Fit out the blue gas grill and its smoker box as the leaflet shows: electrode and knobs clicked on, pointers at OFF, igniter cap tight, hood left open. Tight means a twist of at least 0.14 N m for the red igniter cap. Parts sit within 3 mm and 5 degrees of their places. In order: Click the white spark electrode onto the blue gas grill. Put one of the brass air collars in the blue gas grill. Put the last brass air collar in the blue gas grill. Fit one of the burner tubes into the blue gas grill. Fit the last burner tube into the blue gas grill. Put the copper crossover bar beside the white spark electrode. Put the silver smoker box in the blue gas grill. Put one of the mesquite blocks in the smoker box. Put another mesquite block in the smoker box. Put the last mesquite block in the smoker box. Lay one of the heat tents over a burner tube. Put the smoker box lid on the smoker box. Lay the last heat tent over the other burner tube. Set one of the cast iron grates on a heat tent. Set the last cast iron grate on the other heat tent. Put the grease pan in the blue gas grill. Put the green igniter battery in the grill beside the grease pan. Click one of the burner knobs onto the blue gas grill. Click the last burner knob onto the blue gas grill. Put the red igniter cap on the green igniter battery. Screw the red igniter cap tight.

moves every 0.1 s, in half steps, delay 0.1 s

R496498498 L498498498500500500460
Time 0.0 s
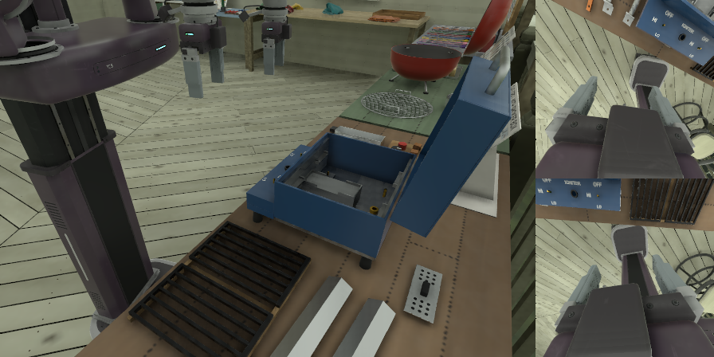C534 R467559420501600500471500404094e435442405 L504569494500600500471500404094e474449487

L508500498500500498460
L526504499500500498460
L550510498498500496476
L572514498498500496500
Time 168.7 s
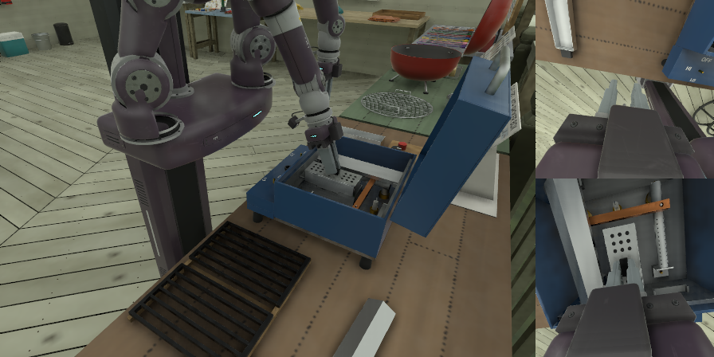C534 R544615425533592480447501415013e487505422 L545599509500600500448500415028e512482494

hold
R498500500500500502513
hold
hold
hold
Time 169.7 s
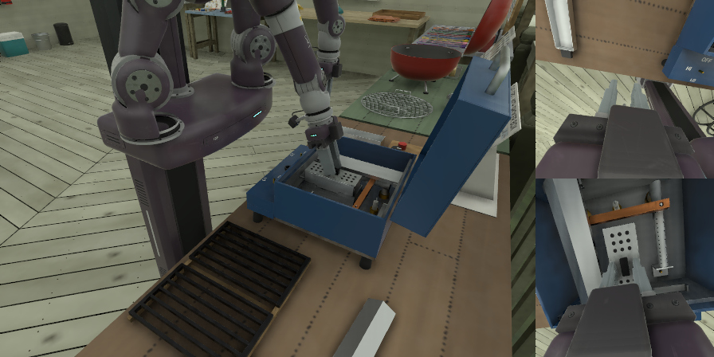C534 R544613426532593480447500415040e487504422 L546599509500600500448500415028e512482494

R500464434504474506500
R501468412506466510500
R501472404506464512500
R501478408504464510500
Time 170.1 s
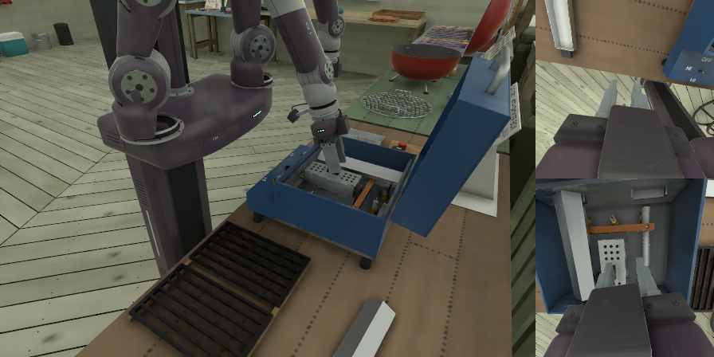C534 R544605413531594488462501408040e486495412 L545599509500600500448500415028e512482494

R499484414502464510500
R497490412500462510500
R493498404500458510500
R491506398500456510500
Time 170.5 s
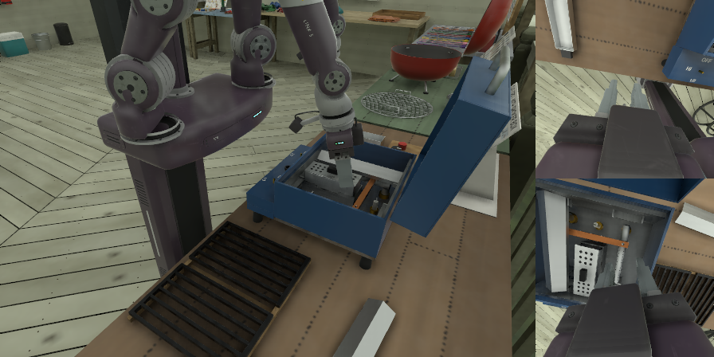C534 R544602391524597498492500400040e490490395 L546599509500600500448500415028e513482494

R491512396500456512500
R491516398498456512500
R489522400496454510500
R489526400496454510500
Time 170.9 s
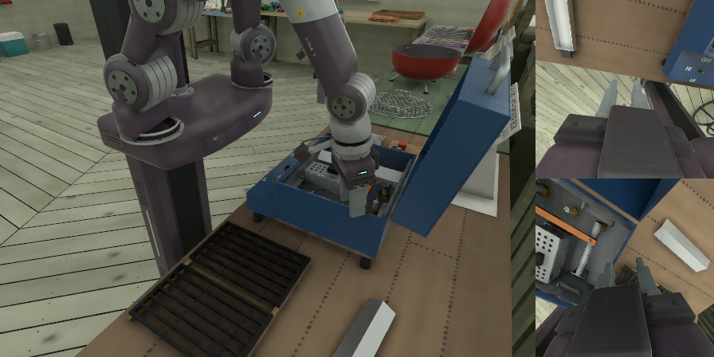C534 R542604372516599504520501402040e492494384 L546599509500600500448500415028e512482494

R489530400494454510500
R489536402492454510500
R491542404492452508500
R493546404492454508500
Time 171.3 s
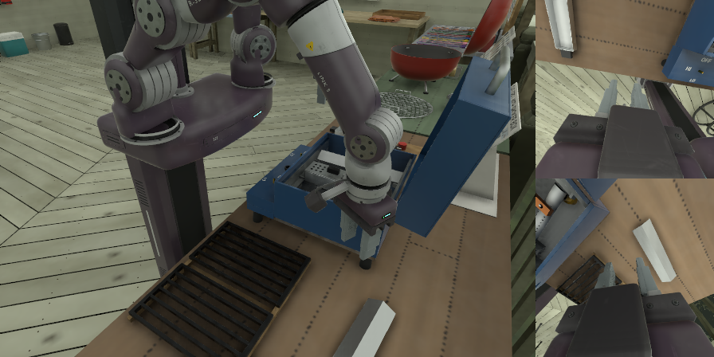C534 R541611350507600505552501414040e495504371 L546599509500600500448500415028e512482494

R493548406490456508500
R495558418490464506500
R496572438494478502500
R499570460496490500500
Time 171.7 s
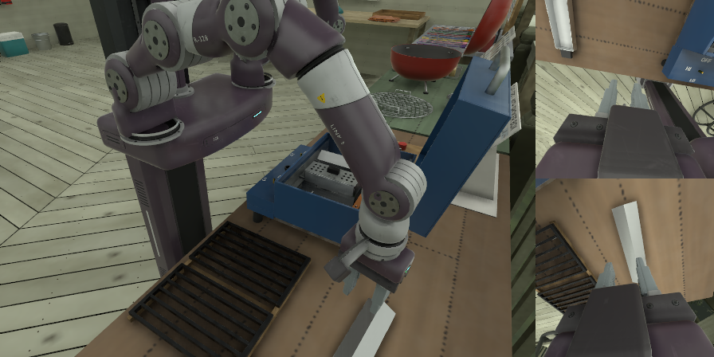C534 R540621330500600502575501434040e498518360 L546599509500600500448500415028e512482494

R501556478
R500540490
R500526498
R500514502
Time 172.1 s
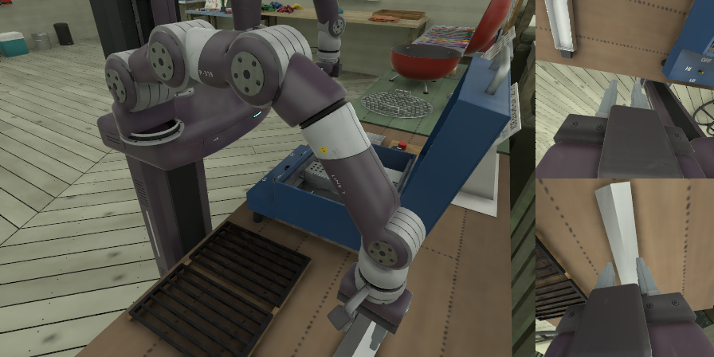C534 R540634324500600501578501438040e500530355 L546599509500600500448500415028e512482494

R500506502
hold
hold
R498498500
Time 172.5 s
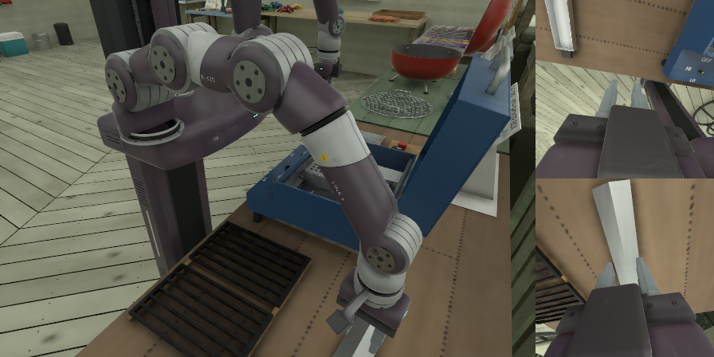C534 R540636324500600500578500438040e500532355 L546599509500600500448500415028e512482494

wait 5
R498498502
hold
hold
R500500500500500500540
R500506500
R500514502
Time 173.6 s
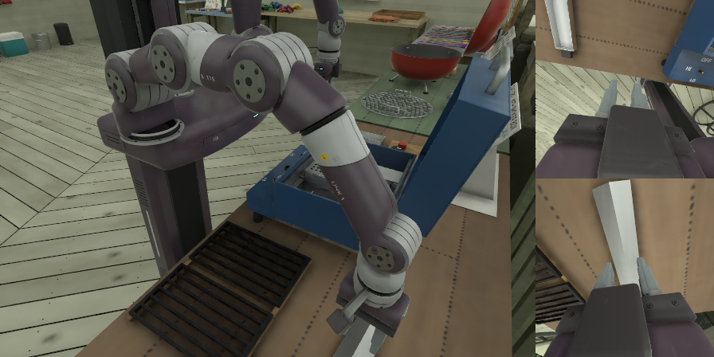C534 R540636324500600500578500438058e500532356 L546599509500600500448500415028e512482494

R500520502
R500524502500498500500
R498532500
R498538500
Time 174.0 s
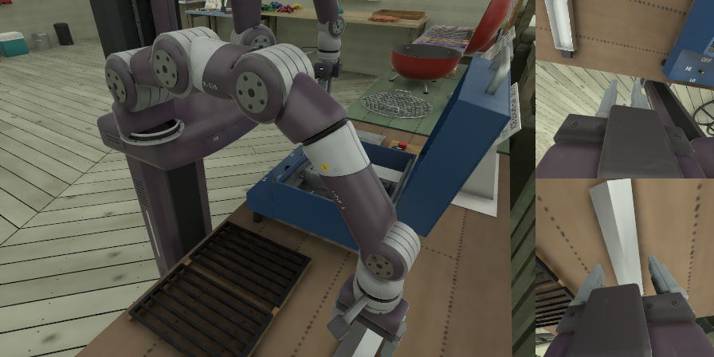C534 R540641325500600500579500438080e501536355 L546599509500600500448500415028e512482494

R498536500
R498528502
R498514502
hold
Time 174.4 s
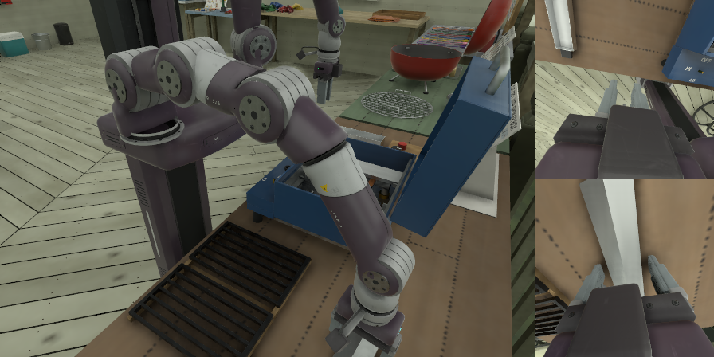C534 R540648325500600500579500438080e501543355 L546599509500600500448500415028e512482494

hold
hold
R498498500500500500460
R498498500500500500460
R498498500500500500460
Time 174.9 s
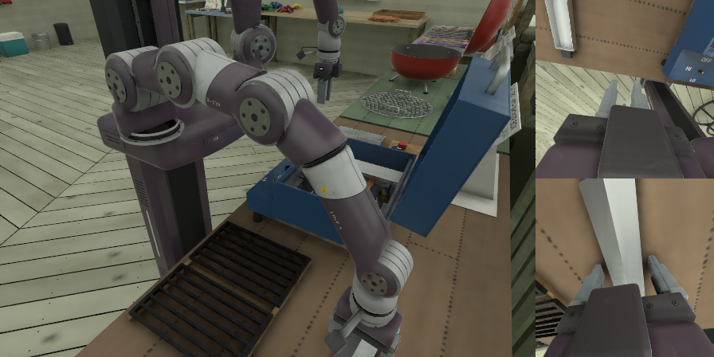C534 R540649325500600500579500438080e502543355 L546599509500600500448500415028e512482494

R498500500500500500460
R498498500500500500490
R498498500500500500490
R500498500500500500490
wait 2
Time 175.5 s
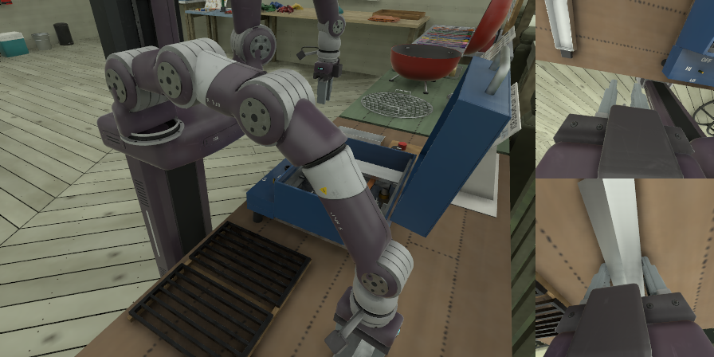C534 R541649325500600500579500438058e502543355 L546599509500600500448500415028e512482494

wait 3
R498484500
R496464502
R492436502
R486414506500502500500
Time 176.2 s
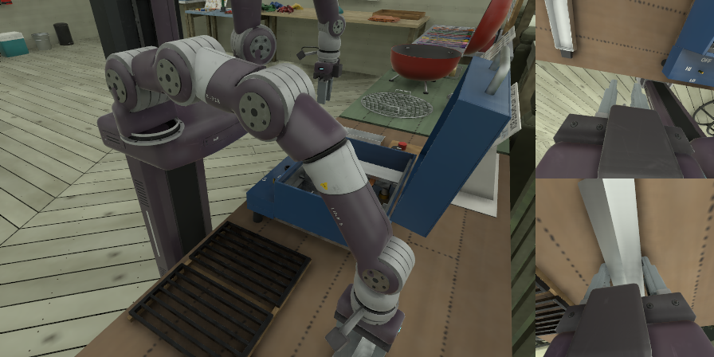C534 R540646325500600500579500438058e501540355 L546599509500600500448500415028e512482494

R479404515500506500500
R475402529500514500500
R474410549500526502500
R472422569502538502500
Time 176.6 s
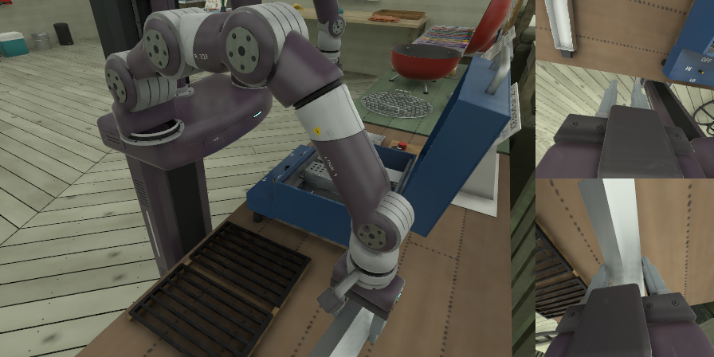C534 R537627328501600499575499434058e497521358 L546599509500600500448500415028e512482494

R471432579502544502500
R471436583502546502500
R471438587502546502500
R473440589502548502500
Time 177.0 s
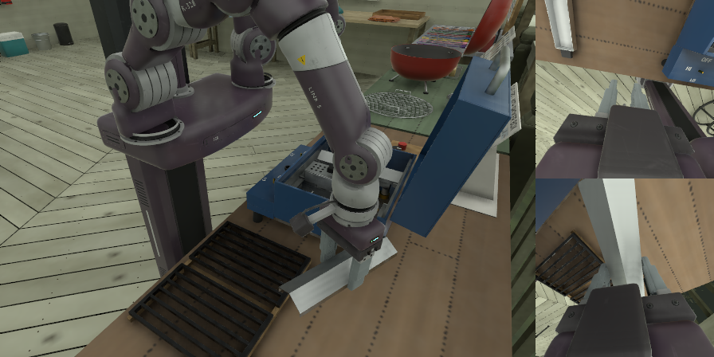C534 R531612344501600499552499415058e492503369 L546599509500600500448500415028e512482494

R481446591502548502500
R491452596502548504500
R501462600502548504500
R511472602502550504500
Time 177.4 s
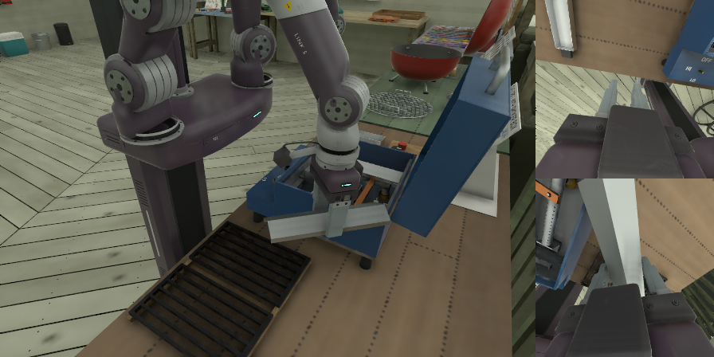C534 R527601363500600499519499402058e487491382 L546599509500600500448500415028e513482494

R521480603502552502500
R535486599502552500500
R545492596502552498500
R551500592500552498500
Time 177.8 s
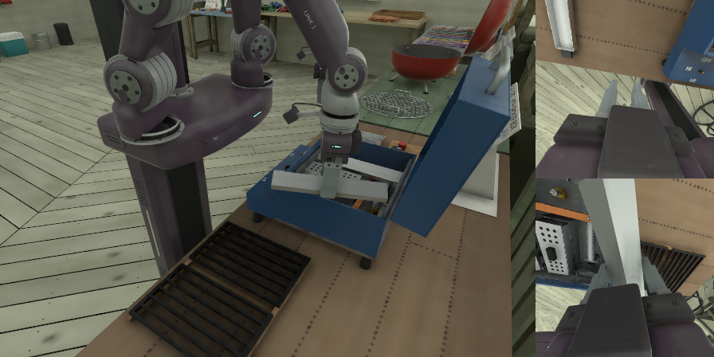C534 R532597385498600499481499402058e487488394 L546599509500600500448500415028e512482494

R545520578500544498500
R536538561500534496500
R519544535500520496500
R506542512
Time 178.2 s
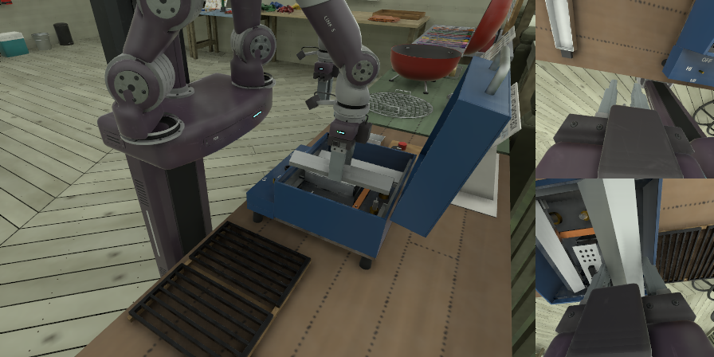C534 R541601402499600499450499413058e494494402 L546599509500600500448500415028e512482494

R498534502
R496524500
R498510500
hold
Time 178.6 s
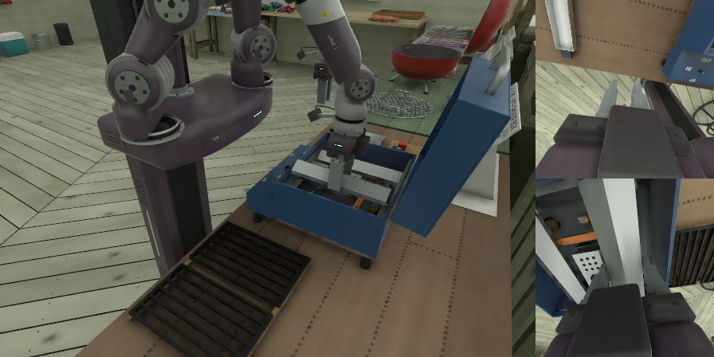C534 R542609403500600500448500415058e498498403 L546599509500600500448500415028e512482494

hold
hold
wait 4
R496498498
hold
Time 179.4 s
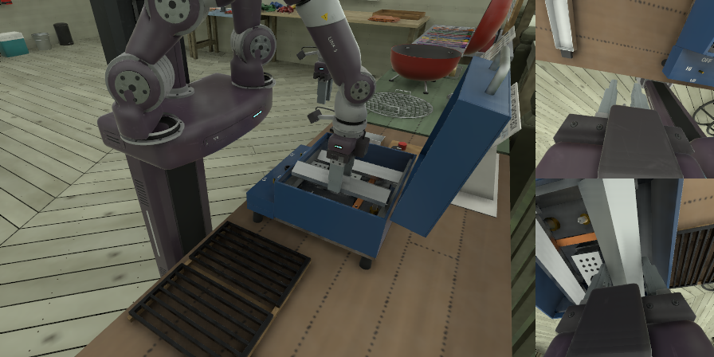C534 R542609403500600500448500415058e498499403 L546599509500600500448500415028e512482494

hold
hold
R494500496500500498500
R492504494
